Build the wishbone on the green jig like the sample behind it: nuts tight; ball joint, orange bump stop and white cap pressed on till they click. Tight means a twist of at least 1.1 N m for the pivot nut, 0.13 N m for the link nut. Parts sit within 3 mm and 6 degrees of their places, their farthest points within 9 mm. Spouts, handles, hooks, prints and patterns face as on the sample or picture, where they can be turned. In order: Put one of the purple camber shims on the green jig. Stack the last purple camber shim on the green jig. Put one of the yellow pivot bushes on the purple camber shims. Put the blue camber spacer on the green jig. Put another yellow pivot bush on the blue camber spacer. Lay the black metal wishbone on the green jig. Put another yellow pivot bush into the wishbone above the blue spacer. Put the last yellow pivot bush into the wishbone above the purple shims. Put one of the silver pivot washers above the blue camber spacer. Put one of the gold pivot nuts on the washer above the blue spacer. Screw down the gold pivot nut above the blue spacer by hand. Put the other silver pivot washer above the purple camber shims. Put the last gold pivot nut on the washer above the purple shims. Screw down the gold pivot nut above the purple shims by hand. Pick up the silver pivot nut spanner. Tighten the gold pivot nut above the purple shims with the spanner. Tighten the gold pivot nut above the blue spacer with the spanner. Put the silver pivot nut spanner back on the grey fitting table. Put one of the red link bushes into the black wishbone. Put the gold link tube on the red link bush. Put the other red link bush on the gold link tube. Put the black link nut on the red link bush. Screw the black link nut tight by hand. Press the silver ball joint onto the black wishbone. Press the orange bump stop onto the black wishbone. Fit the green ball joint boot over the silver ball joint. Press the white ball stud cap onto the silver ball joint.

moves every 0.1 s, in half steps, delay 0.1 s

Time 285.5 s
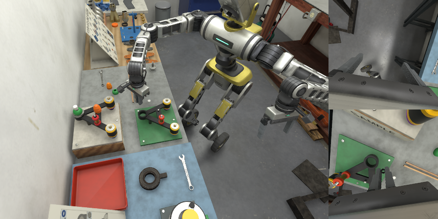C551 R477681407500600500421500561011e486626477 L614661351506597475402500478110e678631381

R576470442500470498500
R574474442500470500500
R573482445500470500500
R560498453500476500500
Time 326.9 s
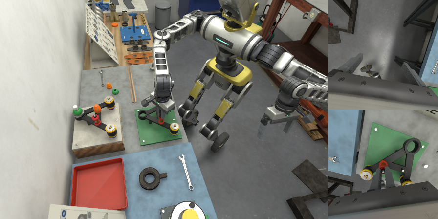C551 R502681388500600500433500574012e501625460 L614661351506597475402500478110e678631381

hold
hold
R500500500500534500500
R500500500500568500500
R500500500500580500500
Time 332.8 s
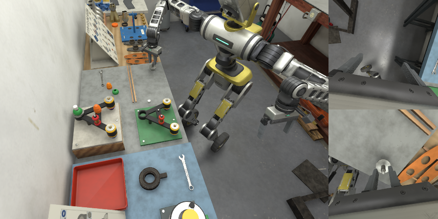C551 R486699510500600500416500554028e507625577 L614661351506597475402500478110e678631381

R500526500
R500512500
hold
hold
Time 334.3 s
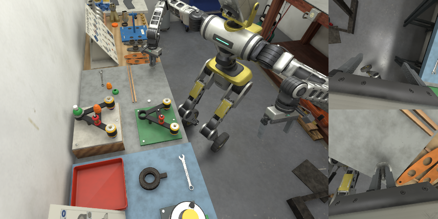C551 R486695505500600500415500553013e501626572 L615661351506597475402500478110e678631381

R493472396500492500500
R492480392500494500500
R492484392500494500500e432498397
R492484392500492500500
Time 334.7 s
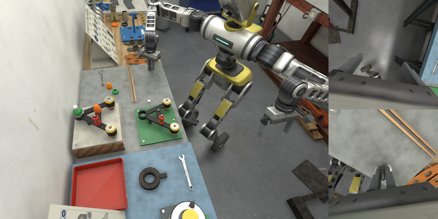C551 R484689482500600500412500548013e484627551 L614661351506597475402500478110e678631381

R490484392498492500500
R492484392498494500500
R492484394498494500500
R492484392500492500500
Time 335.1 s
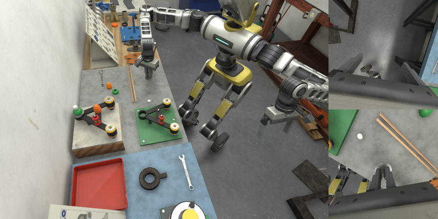C551 R482686458500600500410500543013e476627527 L614661351506597475402500478110e678631381

R492484392500492500500
R492482394498492502500
R490482394498492502500
R490482392498492500500
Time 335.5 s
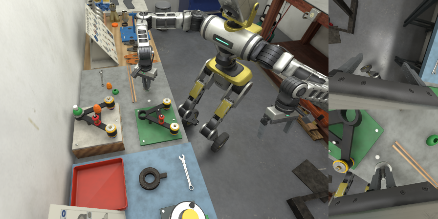C551 R480683435500600501407500538013e476626504 L614661351506597475402500478110e678631381

R492484392498494500500
R490488394498494502500
R491494398498492502500
R492508416500494500500
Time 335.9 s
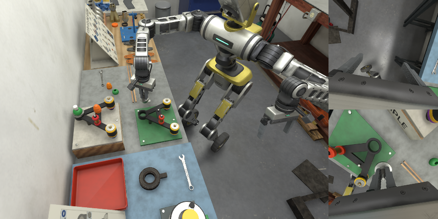C551 R479680411500600500406500533013e484625480 L614661351506597475402500478110e678631381

R493518440500496500500
R496516470
hold
hold
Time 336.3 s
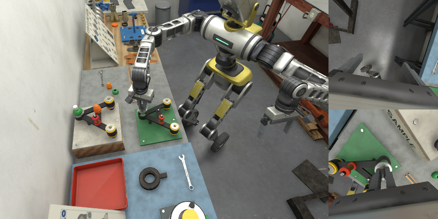C551 R478683400500600501405500530013e490627471 L614661351506597475402500478110e678631381

R498498500
hold
hold
R498506502
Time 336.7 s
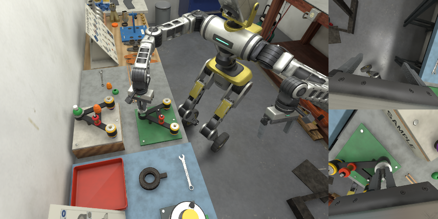C551 R478683400500600500405500530013e490627471 L614661351506597475402500478110e678631381

R498514500498500500500
R500516500
R500514500
R500516500
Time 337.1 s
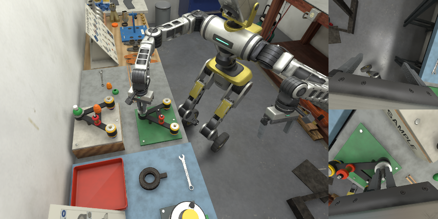C551 R478686400500600499405500530013e490629472 L614661351506597475402500478110e678631381

R500518500
R500516500
R500512500
R500506500
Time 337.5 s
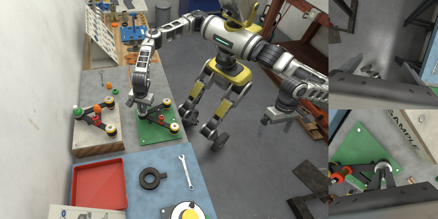C551 R477690400500600499405500530013e490630472 L614661351506597475402500478110e678631381

hold
hold
R500512502
R500522502
R500530502
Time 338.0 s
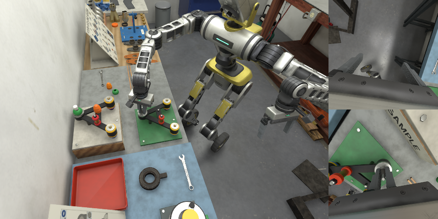C551 R477690400500600499405500530013e490631472 L615660351505597475402500478110e678631381

R500536500
R500540500
hold
R500540502
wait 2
